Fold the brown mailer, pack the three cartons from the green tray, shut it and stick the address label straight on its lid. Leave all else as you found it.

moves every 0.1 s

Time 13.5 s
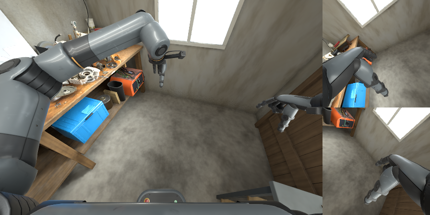C548 R614589318500600500501500600071t517487622i529605624m506544580r487540571e618583214 L499575369500600500499500400096t517513622i529394623m506393625r482393621e418539308 E500548

Rm500499494r500500493
Rm500500496r500500498
Lm500502500
Lm500519499r501511502
Lm500544486r504542495
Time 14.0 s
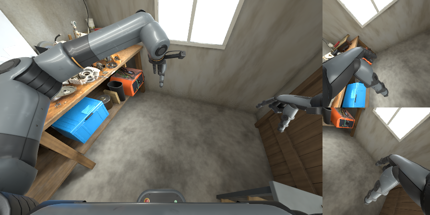C548 R614589318500600500501500600071t517487622i529605624m506544575r487540567e618583214 L499575369500600500499500400096t517513622i529394623m506407624r483401622e418539308 E500548

Li500501500m500554464r505563468
Lm500540458r503550450
Lm500517470r501522458
hold
Lm500501494r500501493
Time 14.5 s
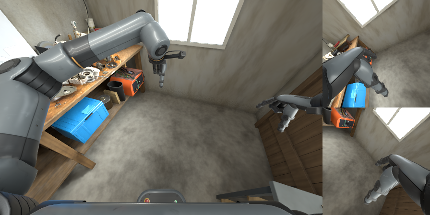C548 R614589318500600500501500600071t517487622i529605624m506544575r487540567e618583214 L499575369500600500499500400071t517513622i529395624m506456579r487461571e418539308 E500548

Lm500500496r500499495
L501501499
L504504497498500497500
L509509492495500493500
L515514487493499488500e497510500
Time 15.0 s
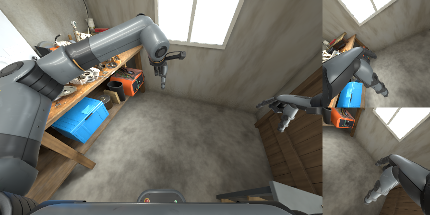C548 R614589318500600500501500600071t517487622i529605624m506544575r487540567e618583214 L502578367507600496499496400071t517513622i529395624m506456575r487460567e417541308 E500548

L522518481489498484500e496512499
L527520475485496479500e497517500
L533520470481494475500e494524499
L536516465477492471500e493526497
L537512462472489468500e494529496
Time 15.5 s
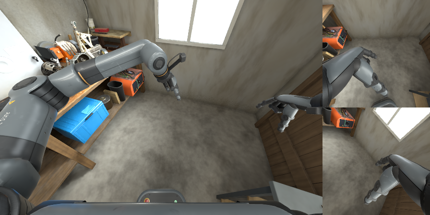C548 R614589318500600500501500600071t517487622i529605624m506544575r487540567e618583214 L520587350550580467501462407071t517513622i529395624m506456575r487460567e415551307 E500548

L536504461466485465500e491532493
L534495465460481464500e492536491
L529486472454478464500e492539488
L523480481448474463500e491542484
L519473493443471462500e493543482
